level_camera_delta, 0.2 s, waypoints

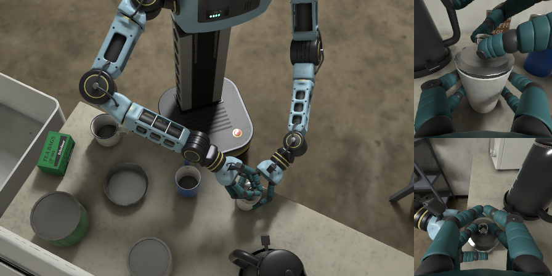R 180 1215 343, 77 48 -41, -47 1 -88, 0, tips 19 -6 132, 19 7 132, -19 17 131, -19 -17 131. L 174 1305 345, -65 31 -69, -73 0 69, 56, tips 19 37 131, 19 -35 131, -19 -35 131, -19 37 131. Camera 1354, 3 92 38, 100 -4 0

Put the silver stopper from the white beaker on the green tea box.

R500499500t500502498i500496497m500494498r500506498 L500500500500500500486t500493500i500513499m500513498r500488498
